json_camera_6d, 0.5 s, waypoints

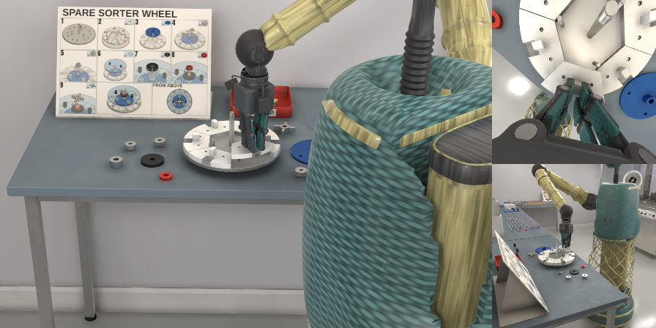R 17 -54 1936, -1 88 48, 86 -23 45, 11. Base. Camera 958, 2 -88 -47
{"arm": {"position": [0.017, -0.054, 1.936], "rotation": [-0.505, -0.416, 0.756, 0.863, -0.231, 0.449], "gripper": 0.011}, "base": [0.000, 0.000, 0.000]}

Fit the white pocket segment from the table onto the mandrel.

{"arm": {"position": [0.017, -0.043, 1.940], "rotation": [-0.503, -0.417, 0.757, 0.864, -0.230, 0.448], "gripper": 0.000}, "base": [0.000, 0.000, 0.000]}
